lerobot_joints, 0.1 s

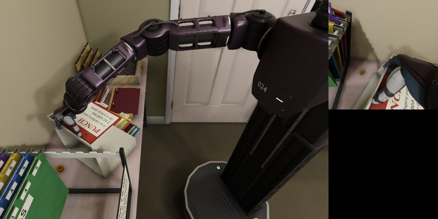R joints 87 27 -107 53 63 -62 97, 684 -241 961, 12 17 -98, 58 -81 -7, 55, tips 6 -9 103, 14 80 106, 5 36 63, -9 34 56, -18 33 50. Torso joints 723. Base. Camera 572 249 1466, -31 -64 -70, -91 41 3
{"j1.pos": 86.8, "j2.pos": 27.4, "j3.pos": -106.9, "j4.pos": 53.4, "j5.pos": 63.4, "j6.pos": -61.9, "j7.pos": 97.4, "grip.pos": 68, "thumb_x.pos": 6.4, "thumb_y.pos": -8.8, "thumb_z.pos": 102.5, "index_x.pos": 13.6, "index_y.pos": 80.4, "index_z.pos": 105.9, "middle_x.pos": 4.9, "middle_y.pos": 36.3, "middle_z.pos": 62.6, "ring_x.pos": -8.5, "ring_y.pos": 33.6, "ring_z.pos": 56.0, "little_x.pos": -17.9, "little_y.pos": 32.7, "little_z.pos": 50.5, "t1.pos": 722.6, "forward.pos": 0.0, "left.pos": 0.0, "turn_left.pos": 0.0}

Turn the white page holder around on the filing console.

{"j1.pos": 85.6, "j2.pos": 25.1, "j3.pos": -106.4, "j4.pos": 47.9, "j5.pos": 62.2, "j6.pos": -65.2, "j7.pos": 105.9, "grip.pos": 67, "thumb_x.pos": 20.2, "thumb_y.pos": -7.6, "thumb_z.pos": 103.6, "index_x.pos": 7.6, "index_y.pos": 82.4, "index_z.pos": 104.0, "middle_x.pos": 4.9, "middle_y.pos": 36.9, "middle_z.pos": 61.9, "ring_x.pos": -8.6, "ring_y.pos": 33.8, "ring_z.pos": 56.0, "little_x.pos": -17.7, "little_y.pos": 32.7, "little_z.pos": 50.4, "t1.pos": 722.4, "forward.pos": 0.0, "left.pos": 0.0, "turn_left.pos": 0.0}
